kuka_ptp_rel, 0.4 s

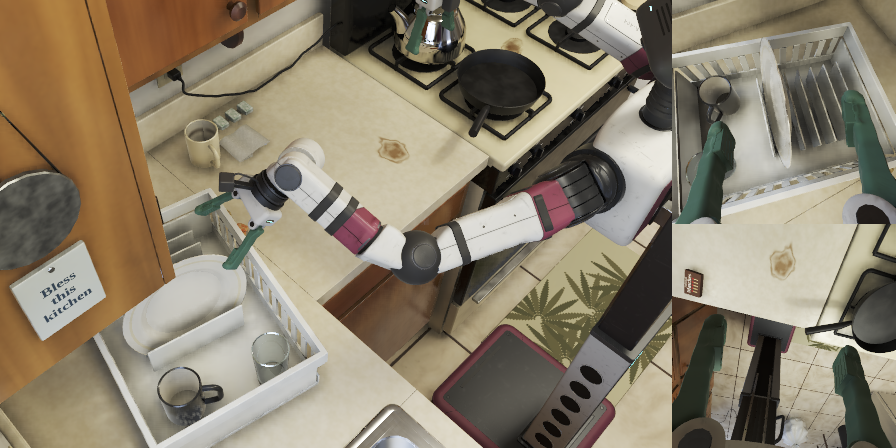R joints 110 3 11 -156 115 -156, 527 32 368, 0 0 -100, 0 -100 0, 100. L joints 34 79 67 -144 84 59, 476 651 295, 33 64 -69, 94 -26 21, 100. Torso joints 855. Camera -163 1059 1295, 41 -46 -79, -71 -70 4

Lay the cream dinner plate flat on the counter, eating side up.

R: PTP_REL {A1 2.40, A2 -0.03, A3 -5.37, A4 0.05, A5 -2.83, A6 -1.22}
L: PTP_REL {A1 0.70, A2 -1.90, A3 -4.22, A4 -1.68, A5 -3.22, A6 -2.10}
L: GRIP(86.0)
